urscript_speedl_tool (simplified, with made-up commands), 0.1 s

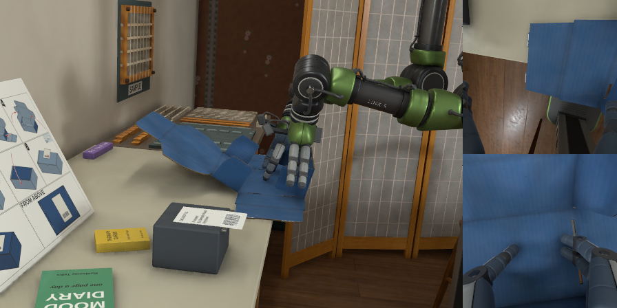R 120 387 1414, -34 94 9, 14 -5 99, 65, tips 0 -42 145, 12 40 147, -12 40 146. L 152 347 1137, -9 97 -24, 9 25 96, 126, tips 0 103 127, 12 -103 129, -12 -103 129. Base. Camera 1209, 1 24 97, 100 -6 0

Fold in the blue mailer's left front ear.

right: speedl(in_tool([0.000, 0.000, 0.000, 0.00, 0.00, 0.00]), a=5)
right: rq_move(94)
right: set_thumb([0.000, 0.000, 0.000])
right: set_index([0.000, 0.000, 0.000])
right: set_middle([0.000, 0.000, 0.000])
left: speedl(in_tool([-0.021, 0.117, 0.033, -0.19, -0.03, -0.01]), a=5)
left: rq_move(0)
left: set_thumb([0.000, 0.000, 0.000])
left: set_index([0.000, 0.000, 0.000])
left: set_middle([0.000, 0.000, 0.000])
set_base([0.000, 0.000, 0.00])
